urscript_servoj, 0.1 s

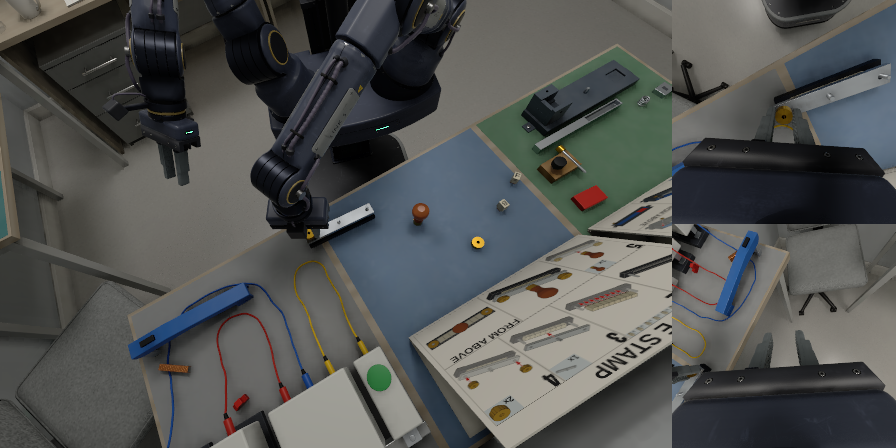R joints 19 -22 -5 135 -50 28 49, 317 -407 165, 50 -33 -80, -65 -75 -10, 32. L joints -45 64 -1 64 -15 67 39, 457 -172 56, 1 0 -100, 23 97 1, 24. Torso joints 440. Camera 734 -87 705, -40 -3 -92, 18 98 -12
servoj([0.3259, -0.3812, -0.0918, 2.3585, -0.8690, 0.4895, 0.8634]) # right
rq_move(181) # right
servoj([-0.7793, 1.1163, -0.0207, 1.1225, -0.2602, 1.1607, 0.6745]) # left
rq_move(200) # left
set_torso([0.440])

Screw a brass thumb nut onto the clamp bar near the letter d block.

servoj([-0.7394, 1.1189, 0.0565, 1.1244, -0.3337, 1.1668, 0.3547]) # left
rq_move(224) # left
